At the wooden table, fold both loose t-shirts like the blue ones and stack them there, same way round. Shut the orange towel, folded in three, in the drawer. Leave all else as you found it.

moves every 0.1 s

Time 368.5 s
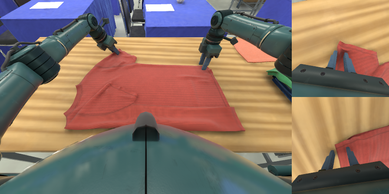C554 R573601380500600494500494400037e591539310 L455603409530589536582495444021e427549315 E500554

L502503499500500500494
L502503498
L501503498499500501495
L502503498
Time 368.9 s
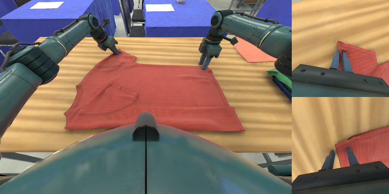C554 R573601380500600494500494400037e591539310 L456603408530589535582495443010e426550315 E500554

L501504499500500500497
L501504499
L500503499
L501504498
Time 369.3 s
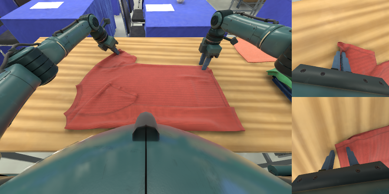C554 R573601380500600494500494400037e591539310 L457603408530588536582495443005e425550314 E500554

L501504498
L501503499499500501495
hold
hold
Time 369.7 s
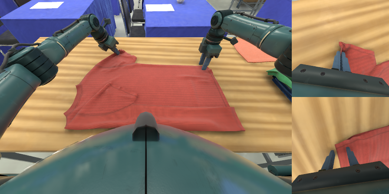C554 R573601380500600494500494400037e591539310 L458603407529589536582495443003e425550314 E500554

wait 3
R500502500
R500503500
L500504500
R500504499500500500494
hold
R500503497499500500489
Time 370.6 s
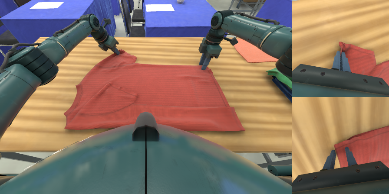C554 R573602380500600495500495400027e591539310 L458603407530589535582495443003e426550315 E500554

R500503496
R500503496499500500494
R500504497
R500504497499500500495
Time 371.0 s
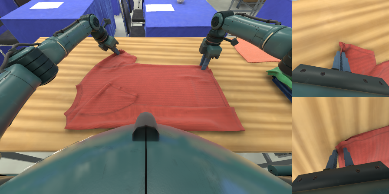C554 R573602379500600494500494400017e593539309 L458603407530589536582495443003e426550315 E500554

R500504496
R501504497500500500495
R501503497
R501504498500500500497
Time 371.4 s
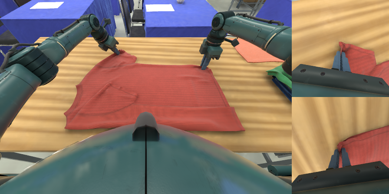C554 R573602377500600495500495400007e594539308 L458603407530589536582495443003e426550315 E500554

R500504498
R500503498499500500495
R500503497
hold
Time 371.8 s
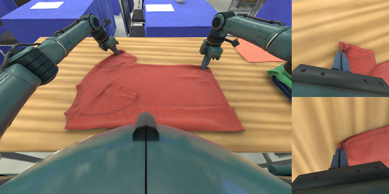C554 R573601376499600494500494400003e595539308 L458603407530589536582495443003e426550315 E500554

hold
hold
R501504499
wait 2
R500499499501500499500 L500492493499505501500
R500495498502500499500 L500481487498509502500
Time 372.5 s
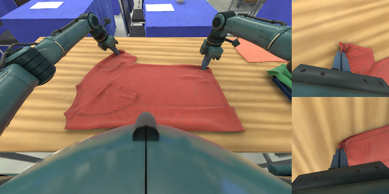C554 R573601376500600495500495400003e596538307 L458601405530589533579495440003e424550314 E500554

R500491497503500500500 L499475486498511502500
R500490497504500500500 L500476484497511502500
R500492497504500500500 L500480484498511504500
R500493497504500500500 L500483484500512505500
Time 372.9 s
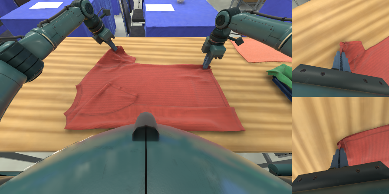C554 R573597374500600500500500400003e601537304 L458592399531591526570496429003e419546313 E500554

R500493497504500500500 L499487483502513507500
R500494496504500500500 L500488482503513509500
R500495495505500500500 L500489482504513510500
R500495495505500500500 L500490482504513510500
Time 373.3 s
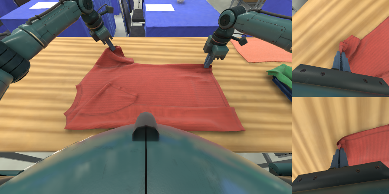C554 R573595373500600507500506400003e605535301 L458586392524594525555508417003e412544311 E500554

R500495495504500500500 L500492481504513510500
R500496494504500500500 L499493479504513510500e485492494
R500497493505500500500 L499494479503514509500
R500497493506500500500 L500494478503515507500
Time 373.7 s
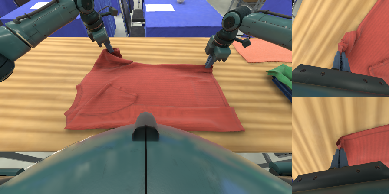C554 R573593370501599515500515401003e610535297 L458583382515595527532521408003e405542308 E500554

R500498493506500500500 L500496476502515504500
R500498493506500500500 L500497474502516502500
R500498492506500500500 L500497473502517502500
R500498491506500500500 L500497472501517502500
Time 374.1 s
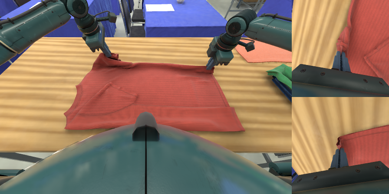C554 R573592366501597524500524403003e615535291 L458581371518595526508525404003e397542303 E500554

R500498491506500500500 L500497471501517502500
R500499491506500500500 L500499472501516502500
R500500492506500500500 L500500473502516502500
R500501492506500500500 L500501473502515502500
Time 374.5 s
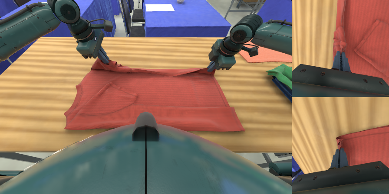C554 R573591363501595532500532405003e619535286 L458580358521595524483528405003e391543298 E500554

R500501491506500500500 L500503473503515501500e484499485
R500502491506500500500e509500487 L500505474503515501500
R500502491506500500500e508499488 L499507474503514502500
R500502492506500500500 L499508474503514502500
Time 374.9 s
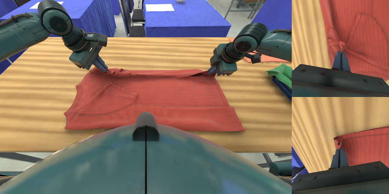C554 R573592359501591541500541409003e623535281 L457583347524594524463532413003e384543291 E500554

R500503492506500500500 L500509474503514501500
R500503492506500500500 L500509475503514501500
R500504492507500500500 L500510475504514501500
R500504493507500500500 L500511476504514501500
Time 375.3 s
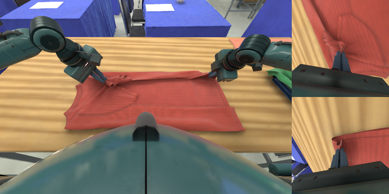C554 R573593355501587550500550413003e626536275 L458587335528593524445536425003e379544284 E500554

R500504493507500500500 L500512477504514501500
R500505493507500500500 L500513478504514501500
R500505493507500500500 L500515478505513501500
R500506493507500500500 L500516479505513501500
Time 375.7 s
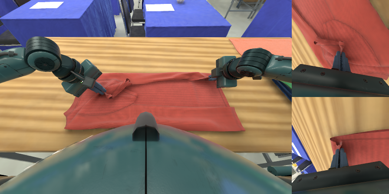C554 R573595352501581559500559419003e628538270 L458593325531592524430539440003e375546277 E500554

R500507493507499500500 L500518479504513501500
R500506493506499500500 L500517481504513500500
R500503496504500500500 L500510489503508500500
hold
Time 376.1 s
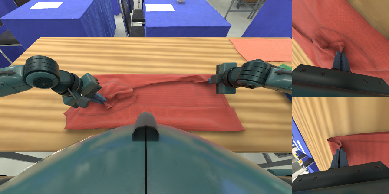C554 R573597350501576564500564424003e630539267 L458598319534591524422542453003e372547271 E500554

L500501500
hold
R499500500
hold
R500500500
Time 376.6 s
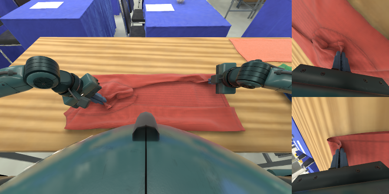C554 R573597350501577564500564423003e630539267 L458598319534591524422542453003e372547271 E500554

hold
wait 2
R500500495 L500500497
R500500491500500501500 L500501494
R500500489 L499501492
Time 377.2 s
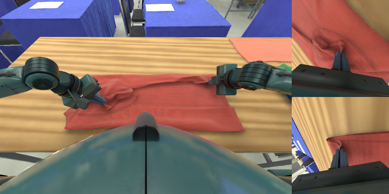C554 R573597348500577564500564423003e630539265 L458598318534591524422542453003e372547270 E500554

R500500490 L499501493
R499500494
L500500499
hold
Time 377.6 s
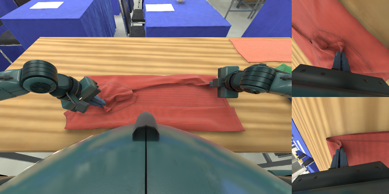C554 R573597345500577564500564423003e631539263 L457599316534591524422542453003e371547269 E500554

hold
L500500500501501500500
R500500500500500500510 L500500500501501500510
R500500499500500500505 L500500499500500500505
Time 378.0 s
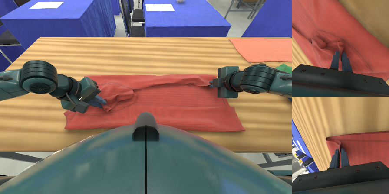C554 R573598345500577564500564423011e631539263 L457599316534591525422542454013e371547269 E500554

R500501499500500500503 L500500499
L499501499
R500501499500500500508 L499501499500500500509
hold
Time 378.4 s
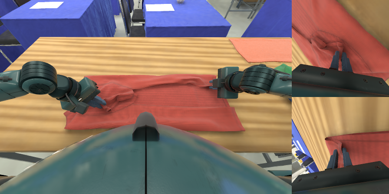C554 R573598345500577564500564423016e631539263 L457599316534591524422542454010e371546268 E500554

R500501499500500500505 L500500499500500500510
L500501498
R500501499
hold
hold
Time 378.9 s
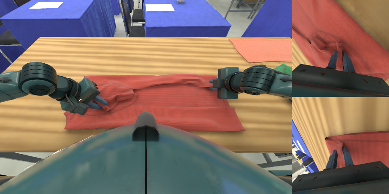C554 R573598344500577564500564423020e631539263 L457599315534591524422542454020e371546268 E500554

R501501486496500500500 L496500490498500500500
R500501474492500500503 L492499480495500500503
R500500474491500500503 L491499480494500500500
R501500481491500500500 L492499487494499501500
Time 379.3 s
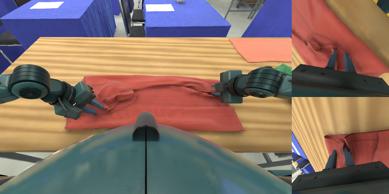C554 R573598336500582557500557418023e632539259 L454599309534592519422539451023e369544263 E500554

R501498488490498499500 L492496493494496502500
R501495493490496498500 L492492498494493504500
R503490496490495498500 L492489500494491505500
R504485497490495498503 L492484500494490505503
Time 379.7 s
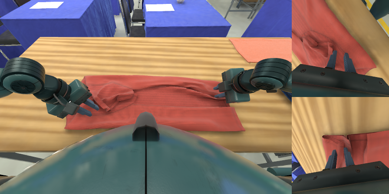C554 R574596332499589545505545411023e632537259 L451596307528595514425531441023e369543264 E500554

R505479497490495498503 L492479500494491505500
R505475498490495497500e498490506 L492476500494491504500e502497508
R506473499490495497500 L492473501495491504500e503489509
R506472499491495498500 L492473501495491505500
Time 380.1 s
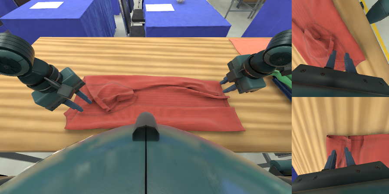C554 R576585331500595531514531406026e631534262 L447585307520597509433521428026e370540267 E500554

R504482499494497499500 L495482501
L499494500498498501500
L500500500
R501501500500500500500 L500501500500500500500
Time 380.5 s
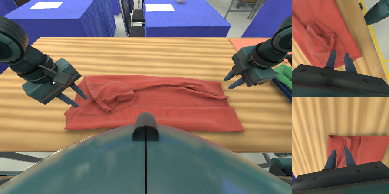C554 R577581331500597526517526405026e631532263 L446581308517598507437516424026e371539270 E500554

hold
R500500500
R499500500500499500500 L501500501500499500500
R495500497499496499500 L508499506499493500500
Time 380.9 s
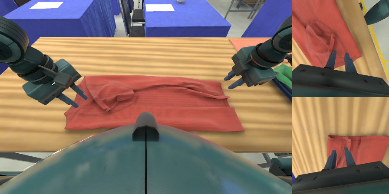C554 R577581331500597526517526405026e631532263 L446581308517598507437516424026e371539270 E500554

R491500494498492499500 L515499511498487500500
R490500492498490498500 L518499513498484501500
R489500492498490498503 L519498513498484501503
R488499492498490499500 L519498512498484500500
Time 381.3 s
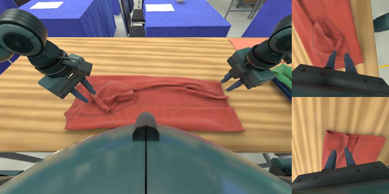C554 R573581328499597523531522407029e630532265 L454580313515599507455513412029e377540281 E500554

R489499492497490499500 L519499513498483500500
R489500492497490498500 L519499512497483501500
R489500493498490498500 L519499512497484501500
R489500492498490498500 L519499512498484500500
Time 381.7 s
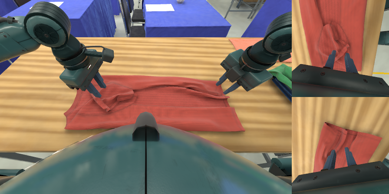C554 R568581324499598520545518413029e629532268 L462580318512599506479509403029e385540292 E500554

R489500492498490499503 L519499511498484500503
R488500492498490499500 L520499511498484500500e521496519
R489500492498490498500 L520500511498484500500e519495517
R489499493497490498500e496496509 L520500511498484500500e521498516
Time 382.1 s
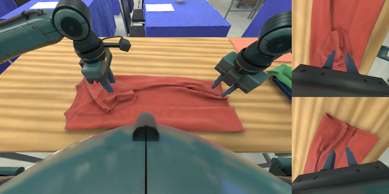C554 R563580321499599517558514420032e628531271 L471579323510599506503506400032e394539301 E500554

R488499493497490499500e496495509 L520500510498484501500
R489500492498490498500e496497509 L520500510498484501500
R489501491498490498500e494497510 L520500510498484500500
R489500493498491498503 L520499510498484500503
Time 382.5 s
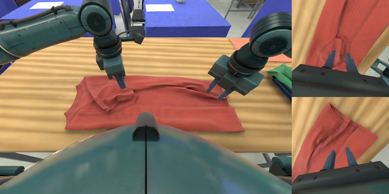C554 R558581317500599513570509430032e626530276 L480580328508600505528502404032e403538307 E500554

R489499493497490499500 L520499509498484500500
R489500493498490499500 L521500508498483500500
R488501492498490499500 L521501508498483500500
R488501492498490500500 L520501509499484500500
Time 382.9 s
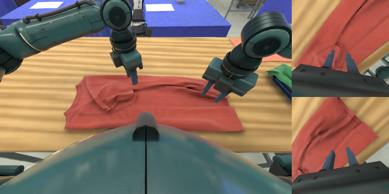C554 R553580314500600510580506441035e623529280 L489579331506600503551499414035e413538312 E500554

R489501493498490500500 L521501508499484500500
R489501493499490500500 L521502508499484500500
R488502492499490500500 L521502508499484499500
R488502492498490500500 L521502508499484499500
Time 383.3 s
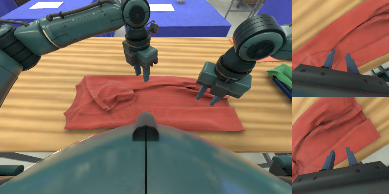C554 R548581310499600508589504454035e621528284 L498580335506600502571498429035e423538315 E500554

R489502493498490500503 L522503508499484500503
R489503493498490500500 L522503507499483500500
R488503493499490499500 L522503507499483500500
R488503493499490499500 L521504507499484500500
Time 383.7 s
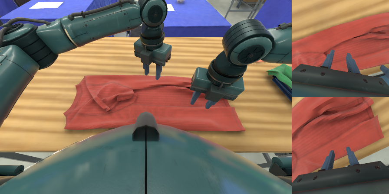C554 R543582307499600505595503468038e617528289 L508581338505600502586497450038e433538317 E500554

R489504493498490500500 L522505507499484499500
R489504492498490500500 L523505506499484499500
R489503492499490500500 L522505506498484500500
R488503493499490500500 L522505506498484500500
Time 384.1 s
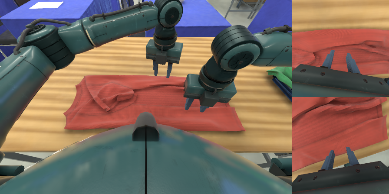C554 R538584304499600503599501483038e613529293 L517584341505600501596495473038e444539318 E500554

R488504494498490499503 L522505506499484500503e524497499
R489504493498490499500 L523505505499484500500
R490504493498491500500 L521504505499484499500
R493503496499494500500 L513503503500490499500
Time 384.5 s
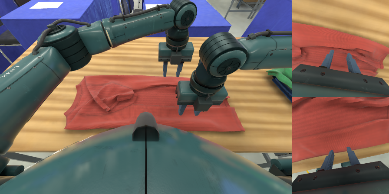C554 R533586301500600501600500496041e608530298 L526586343505600500600495494041e454539317 E500554

hold
hold
L500500500
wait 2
B500499500
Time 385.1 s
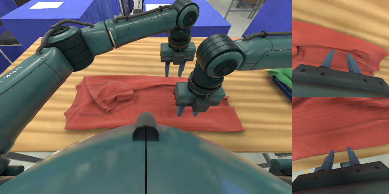C554 R532586300500600500600500500041e607530299 L528586344506600500600494500041e455539317 E500554

B500495500
B500490500
B500484500
B500479500
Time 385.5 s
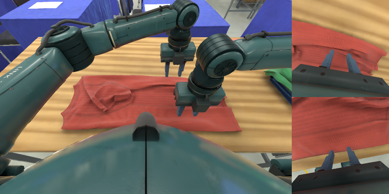C554 R532586300500600500600500500041e608530299 L528586344506600500600494500041e455539317 E500554

B500475500
B500471500
B500468500
B500466500
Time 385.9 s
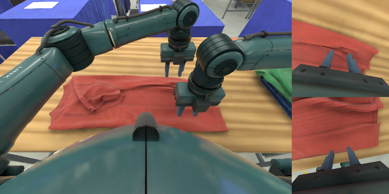C554 R532586300500600500600500500041e608530299 L528586344506600500600494500041e455539317 E500554

B500465500
B500464500
B500465500
B500466500
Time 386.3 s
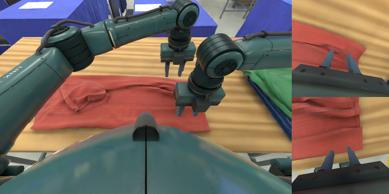C554 R532586300500600500600500500041e607530299 L528586344506600500600494500041e455539317 E500554

B500468500
B500471500
B500475500
B500479500
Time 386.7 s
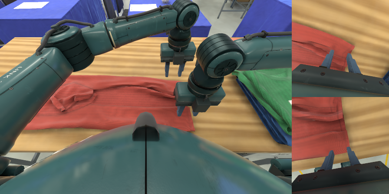C554 R532586300500600500600500500041e607530299 L528586344505600500600495500041e455539317 E500554

B500483500
B500488500
B500494500
hold
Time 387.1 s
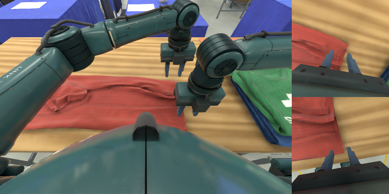C554 R532586300500600500600500500041e607530299 L528586344505600500600495500041e455539317 E500554

hold
hold
hold
R499507497500500502500 L504507498500500503500
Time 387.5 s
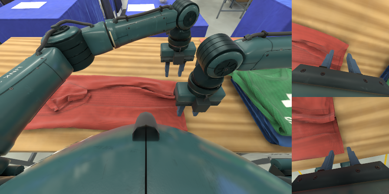C554 R532586300500600500600500500041e607530299 L528586344506600500600494500041e455539317 E500554

R498514495500500504500 L509514497500500506503
R499517495500500504500 L510518497500500507500
R499517495500500504500 L507518497500500507500
R498516496500500503500 L504518498500500506500
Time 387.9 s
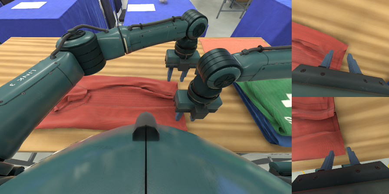C554 R531593298494600500600506500041e610535297 L531593342496600500600504500044e464541314 E500554

R499516497500500502500 L503518498500500504500
R500516498 L502520499
R500515498500500501500 L501519499
R500509499 L500511499
